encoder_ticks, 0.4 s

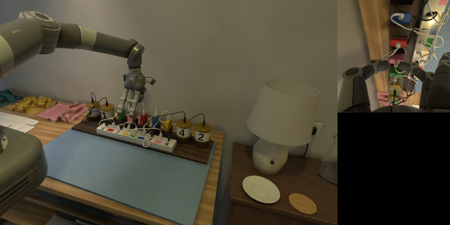R joints -32 81 -64 59 -85 -80 -2, 807 69 175, 12 2 -99, -99 -2 -12, 23, tips 0 -24 157, 30 123 159, 0 22 160, -30 124 157. Torso joints 976. Base. Camera -74 -423 627, 84 30 -45, 36 -93 4
1687,2967,1316,2720,1082,1138,2029,23,0,-24,157,30,123,159,0,22,160,-30,124,157,976,0,0,2048

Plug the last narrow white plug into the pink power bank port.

1683,2970,1299,2721,1099,1124,2032,22,0,-24,157,30,125,156,0,22,160,-30,124,157,976,0,0,2048
